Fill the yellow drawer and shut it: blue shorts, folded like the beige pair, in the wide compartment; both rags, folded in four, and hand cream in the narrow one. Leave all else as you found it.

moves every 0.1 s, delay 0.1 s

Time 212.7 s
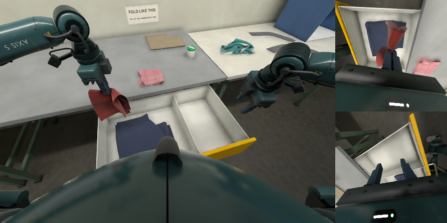C552 R571597334500598521499521402050e628536273 L447584339500600500495500600003e387536293 E500552

hold
hold
hold
hold
hold
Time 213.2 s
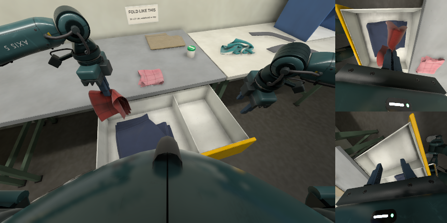C552 R571597334500598521499521402050e628536273 L447584339500600500496500600003e387536293 E500552

hold
hold
hold
B500499501
B500496502
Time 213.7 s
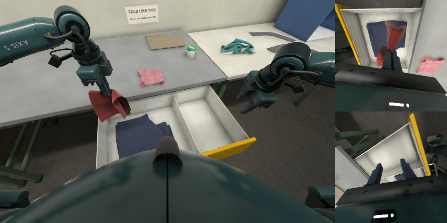C552 R571597334500598521499521402050e628536273 L447584339500600500496500600003e387536293 E500552

B501492503
B502488505
B502485506
B502482507
B502480508
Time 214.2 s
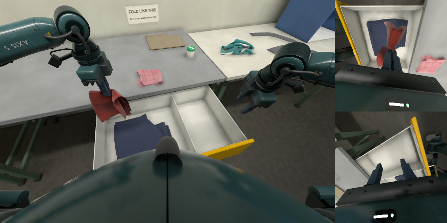C552 R571597334500598521499521402050e628536273 L447584339500600500496500600003e387536293 E500552

B503477510
B503474511
B503471512
B504469513
B504467514
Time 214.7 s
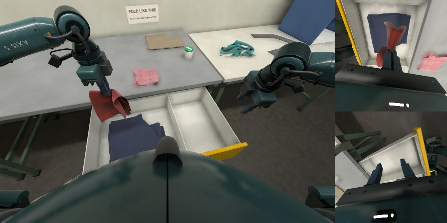C552 R571597334500598521499521402050e628536273 L447584339500600500496500600003e387536293 E500552

B504465514
B504463515
B505463515
B505461516
B505460517
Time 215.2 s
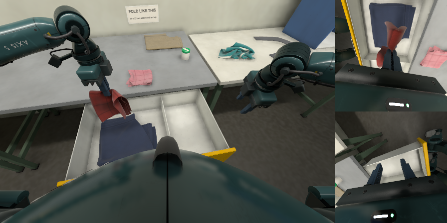C552 R571597334500598521499521402050e628536273 L447584339500600500496500600003e387536293 E500552

B505461517
B505461516
B505460516
B505460516
B505461516
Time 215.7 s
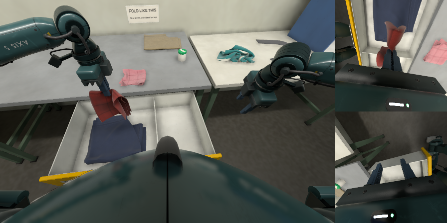C552 R571597334500598521499521402050e628536273 L447584339500600500496500600003e387536293 E500552

B504463516
B504464515
B504466514
B504467513
B504469513
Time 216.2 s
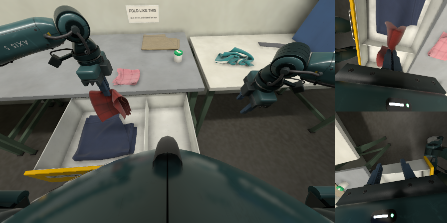C552 R571597334500598521499521402050e628536273 L447584339500600500496500600003e387536293 E500552

B504471512
B503474511
B502477510
B502480508
B502483507
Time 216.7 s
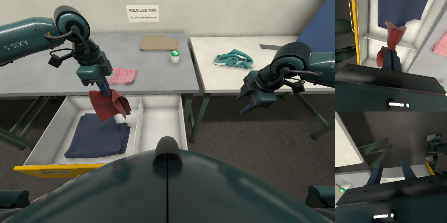C552 R571597334500598521499521402050e628536273 L447584339500600500496500600003e387536293 E500552

B502486506
B501490505
B501493503
B500496501
hold
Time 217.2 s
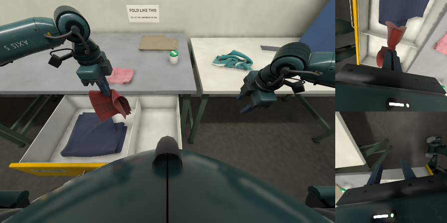C552 R571597334500598521499521402050e628536273 L447584339500600500496500600003e387536293 E500552

hold
hold
hold
hold
hold
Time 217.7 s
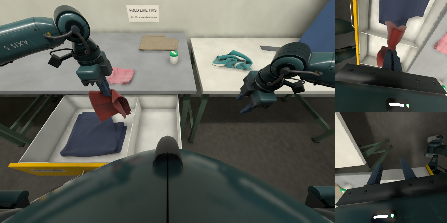C552 R571597334500598521499521402050e628536273 L447584339500600500496500600003e387536293 E500552

hold
hold
hold
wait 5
L512504493
L524509485500501500500
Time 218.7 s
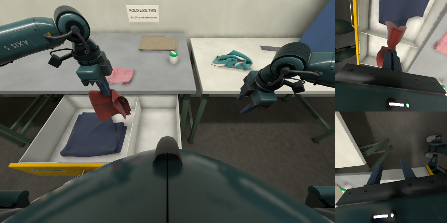C552 R571597334500598521499521402050e628536273 L447584339500600500496500600003e387536293 E500552

L530511482
L530511483500501500500
L530511482
L530511482500501499500
L529510483500502499500
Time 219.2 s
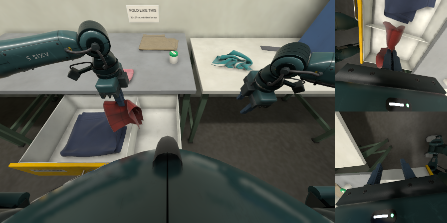C552 R571597334500598521499521402050e628536273 L461590330500600500498500600003e393539298 E500552

L528512482
L522517481
L515522480
L511524480
L511524480
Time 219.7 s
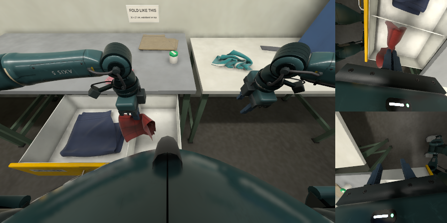C552 R571597334500598521499521402050e628536273 L474598321500600500499500600003e400543304 E500552

L510524480e509509504
L510525481e507512503
L506526487e505515501
L502526494e503515499
L500527497499500500500e501514498
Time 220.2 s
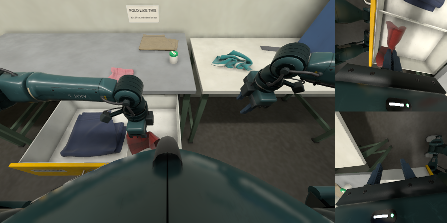C552 R571597334500598521499521402050e628536273 L479613311500600501500499600003e404552305 E500552

L501527496e501514498
L500527496e502513498
L500526497
L500521499499500500500
L500517501498500499500
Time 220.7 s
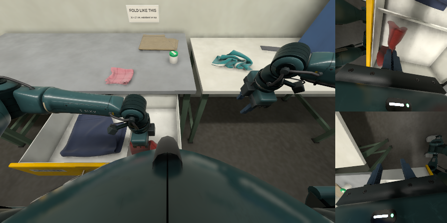C552 R571597334500598521499521402050e628536273 L479626310500600500500500600003e405557304 E500552

L500515502498500500500
L500513501498500500500
L500508501
hold
L500500500
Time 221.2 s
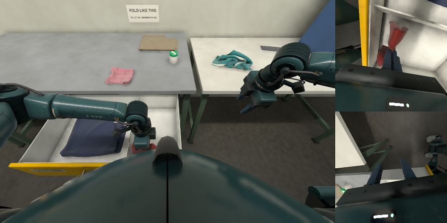C552 R571597334500598521499521402050e628536273 L479634310500600496500504600003e406561304 E500552

hold
hold
hold
hold
hold
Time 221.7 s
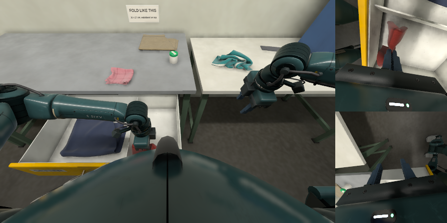C552 R571597334500598521499521402050e628536273 L479634310500600497500503600003e406561304 E500552

hold
L500505506497500500500
L500510512494500500500
L501512515493500500500
L500512515493500500500
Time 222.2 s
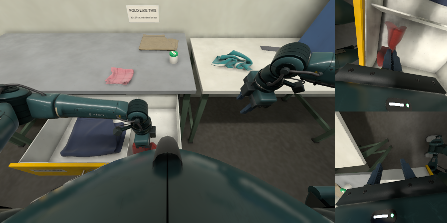C552 R571597334500598521499521402050e628536273 L479636313500600492500508600003e407562304 E500552

L500511514494500500500
L500511514494500500500
L499512514494500500500
L499512514494500500500
L500511514494500500500
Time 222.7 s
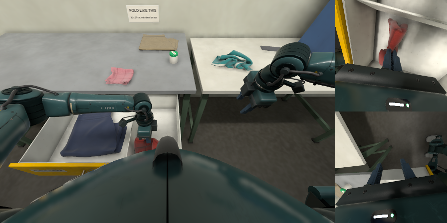C552 R571597334500598521499521402050e628536273 L479642320500598480500520598003e411565305 E500552

L500511513494500500500
L500512513494500500500
L500512512495500500500
L500512512495500500500
L499512512495500500500
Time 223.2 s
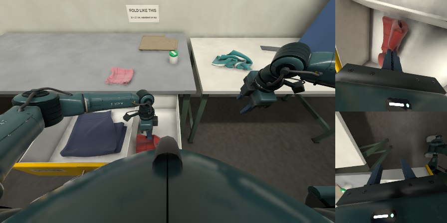C552 R571597334500598521499521402050e628536273 L479648327500595469500531595003e419569307 E500552

L500512511495500500500
L500512511495500500500
L500512510495500500500
L500511510496500500500
L499511509496500501500
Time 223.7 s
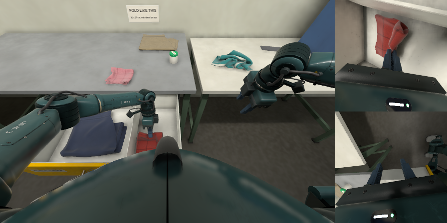C552 R571597334500598521499521402050e628536273 L479654333501592460500540592003e428573308 E500552

L499510508496500500500
L500510508496500500500
L500510508497500500500
L500509506497500500500
L499508506
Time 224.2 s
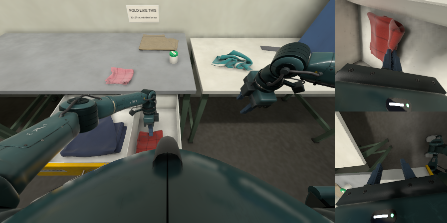C552 R571597334500598521499521402050e628536273 L479659338501588453500547588003e441576307 E500552

L500508507498500501500
L500507505498501501500
hold
hold
hold
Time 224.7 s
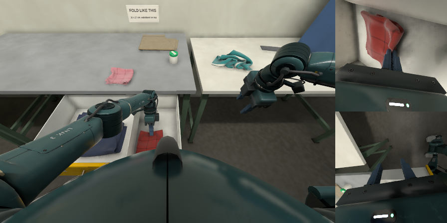C552 R571597334500598521499521402050e628536273 L479662340500587450500550587003e457578305 E500552

hold
L500498502501500500529
L500495502503500500500
L499495500
L500497499502499500500
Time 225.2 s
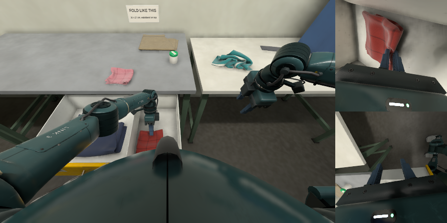C552 R571597334500598521499521402050e628536273 L479661341500588452500548588015e452578306 E500552

L501496503504499500500
L500492506507500500500
L499490507509500500500
L500489507510500499508
L501483505511500499500
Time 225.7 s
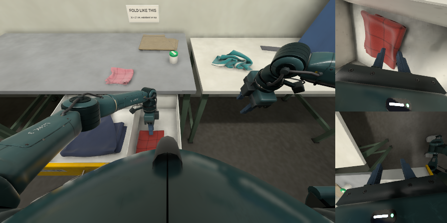C552 R571597334500598521499521402050e628536273 L479658343500593463499537593033e437573309 E500552

L501476502513500500500
L500471501514500500500
L500471500513500499500
L497472496510500499500
L494472492507500500500
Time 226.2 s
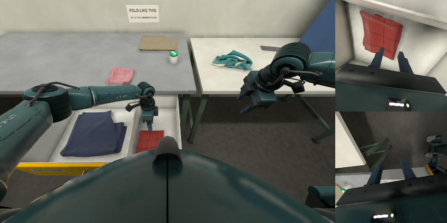C552 R571597334500598521499521402050e628536273 L478645344500599486500514599040e419563309 E500552

L492473490506500500500
L492473490506500500500
L492472491506500500500e480481496
L492474491505500500500e483482496
L495484494
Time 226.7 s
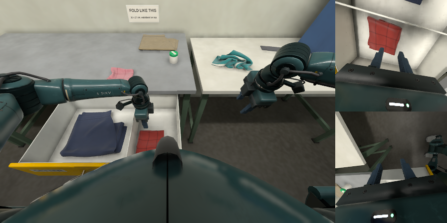C552 R571597334500598521499521402050e628536273 L474630339500600499500501600040e408554307 E500552

hold
L500500500500500500500
hold
hold
R500498500 L495484501500495500500
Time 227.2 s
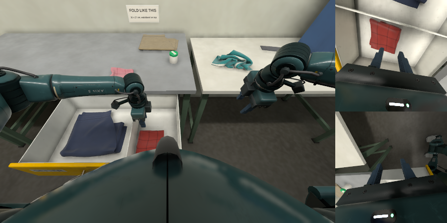C552 R571597334500598521499521402050e628536273 L473627338500600500500500600040e407553307 E500552

R500495500 L490467502500490501500
R500493499 L488458502500489500500
R500494499 L486461502499488500500
R500496500 L476472503499486500500
R499496500 L466484504500484501500
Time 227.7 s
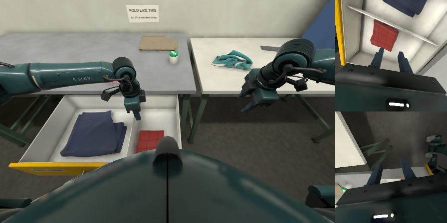C552 R571595334500598521499521402050e628535273 L468612338500600500484500599040e401546304 E500552

R499496500 L460489504500483501500
R500496500 L460489504500484500500
R500496500 L460489505500484500500
R500496500 L460489505500483501500
R500496500 L460490504499483501500e482491481
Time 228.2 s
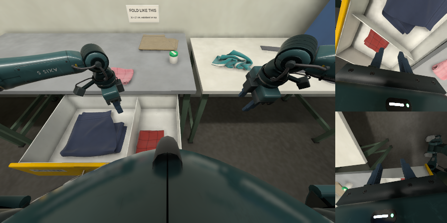C552 R571593334500598521499521402050e628534273 L448604340500600500455500589040e388542294 E500552

R500496500 L459490504499483500500
R500496500 L459489505500483500500
R500496500 L459489505500483501500
R500497500 L460489504500483501500
R500497500 L460489505500483500500
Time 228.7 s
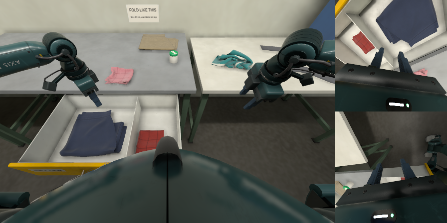C552 R571590334500598521499521402050e628534273 L425597343500600500427500569040e378538282 E500552

R500496500 L459489505500483500500
R500496500 L459490504500483501500
R500496501 L459489504500483501500
R500496500 L460489505500484501500
R500496500 L460489505500483501500
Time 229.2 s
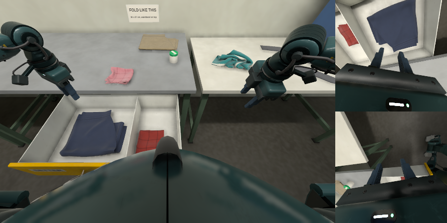C552 R571588334500598521499521402050e628533273 L405592345500600500411500545040e374538275 E500552

R500496500 L463491504500484500500e497495493
L476494502500490500500
hold
hold
hold
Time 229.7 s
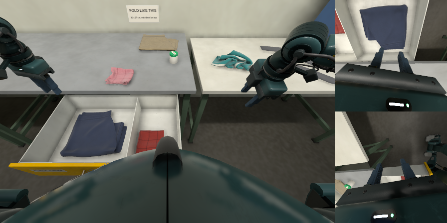C552 R571587334500598521499521402050e628533273 L390589346501600500403501525040e373537272 E500552

hold
hold
hold
L501500501
hold
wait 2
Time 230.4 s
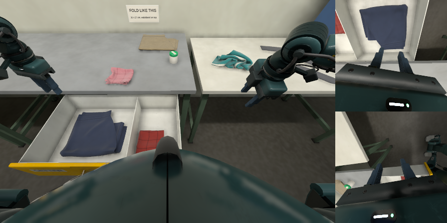C552 R571587334500598521499521402050e628533273 L391589346500600500403500525040e373537273 E500552

hold
B500497500
B500493500
B500489500
B500486500
B500482500
B500479500
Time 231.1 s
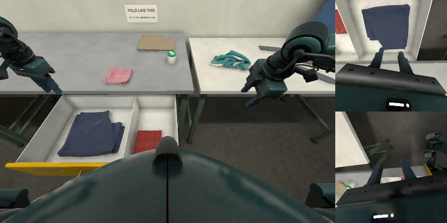C552 R571587334500598521499521402050e628533273 L391589346500600500403500525040e373537273 E500552

B500476500
B500473500
B500471500
B500468500
B499466501
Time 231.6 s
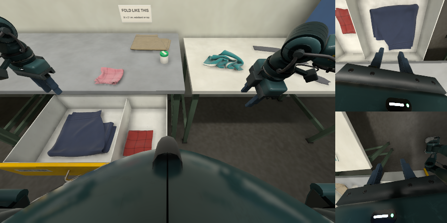C552 R571587334500598521499521402050e628533273 L391589346500600500403500525040e373537273 E500552

B499464501
B500463500
B500462500
B500461500
B500460500
